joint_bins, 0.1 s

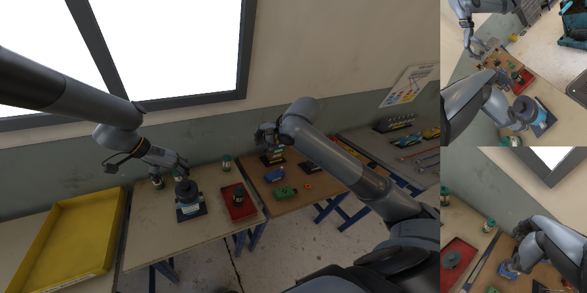R joints 7 64 3 132 53 -86 38, 510 -325 306, -1 -1 -100, 100 0 -1, 51, tips 17 13 123, 27 81 124, 6 81 124, -16 81 121. L joints 139 36 -147 100 -152 -44 -105, 486 43 272, 2 0 -100, 14 99 0, 81, tips 18 1 123, 28 -96 125, 6 -95 124, -17 -92 121. Torso joints 742. Base. Camera 131 -26 687, 73 -22 -64, -29 -96 0

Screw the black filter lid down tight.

129 128 129 127 129 128 127 136 128 128 128 128 128 128 128 128 128 128 128 128 132 139 128 135 120 130 135 221 127 128 128 128 128 128 128 128 128 128 128 128 127 128 128 128
